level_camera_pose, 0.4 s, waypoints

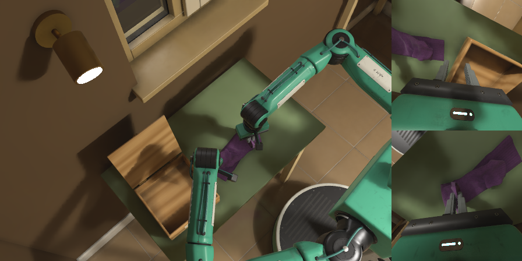R 118 1348 552, 0 100 -1, -94 0 -34, 6. L -40 1312 387, 0 100 0, -61 0 -80, 40. Camera 1422, -6 91 40, 100 7 0
R530837388500600499406500466006 L490828347500600500439500420040

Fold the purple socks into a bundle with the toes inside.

R521847385500600499412499452006 L490828347500600500440500420040
